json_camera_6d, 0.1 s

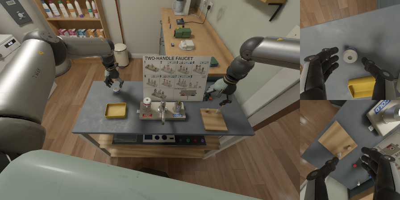R 362 -1 654, -1 59 81, -78 -51 36, 58, tips 0 -38 145, 23 37 147, 0 37 147, -23 36 147. L -248 -110 848, -2 59 81, 96 24 -15, 58, tips 0 39 145, 23 -37 146, 0 -37 147, -23 -37 146. Base. Head 11 53. Camera 678, 0 -60 -80
{"right": {"position": [0.362, -0.001, 0.654], "rotation": [-0.626, 0.625, -0.465, -0.779, -0.510, 0.363], "gripper": 0.058, "thumb": [0.000, -0.038, 0.145], "index": [0.023, 0.037, 0.147], "middle": [0.000, 0.037, 0.147], "ring": [-0.023, 0.036, 0.147]}, "left": {"position": [-0.248, -0.110, 0.848], "rotation": [0.287, -0.773, 0.566, 0.958, 0.245, -0.152], "gripper": 0.058, "thumb": [0.000, 0.039, 0.145], "index": [0.023, -0.037, 0.146], "middle": [0.000, -0.037, 0.147], "ring": [-0.023, -0.037, 0.146]}, "base": [0.000, 0.000, 0.000], "head": [0.193, 0.926]}

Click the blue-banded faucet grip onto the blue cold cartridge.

{"right": {"position": [0.402, 0.001, 0.654], "rotation": [-0.615, 0.631, -0.473, -0.788, -0.498, 0.362], "gripper": 0.057, "thumb": [0.000, -0.038, 0.145], "index": [0.023, 0.038, 0.147], "middle": [0.000, 0.037, 0.147], "ring": [-0.023, 0.036, 0.147]}, "left": {"position": [-0.248, -0.110, 0.848], "rotation": [0.287, -0.773, 0.566, 0.958, 0.245, -0.152], "gripper": 0.058, "thumb": [0.000, 0.039, 0.145], "index": [0.023, -0.037, 0.146], "middle": [0.000, -0.037, 0.147], "ring": [-0.023, -0.037, 0.146]}, "base": [0.000, 0.000, 0.000], "head": [0.192, 0.926]}
